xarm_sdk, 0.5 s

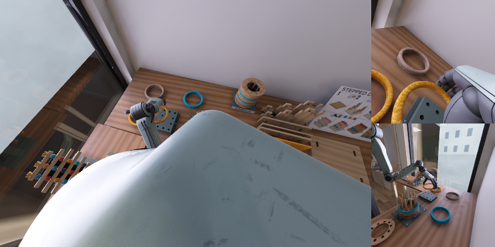R 457 -315 942, 0 -3 -100, 35 -94 3, 115, tips 20 -31 137, 27 134 143, 5 135 144, -16 129 143. Base. Head -57 64. Camera 64 -52 1672, 24 -37 -90, -84 -54 0
arm.set_servo_cartesian([457.5, -315.4, 941.8, 178.4, 0.8, 20.3])
arm.set_gripper_position(850)
arm.move_thumb(19.9, -31.3, 137.0)
arm.move_index(27.1, 133.7, 143.4)
arm.move_middle(5.3, 135.1, 143.8)
arm.move_ring(-15.7, 129.4, 143.4)
base.move(0.0, 0.0, 0.0)
head.move(-57.3, 64.1)

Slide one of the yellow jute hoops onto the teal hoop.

arm.set_servo_cartesian([349.8, -357.1, 985.1, 178.3, 2.2, 19.6])
arm.move_thumb(19.7, -30.8, 137.3)
arm.move_index(26.9, 131.4, 144.2)
arm.move_middle(5.4, 135.7, 144.1)
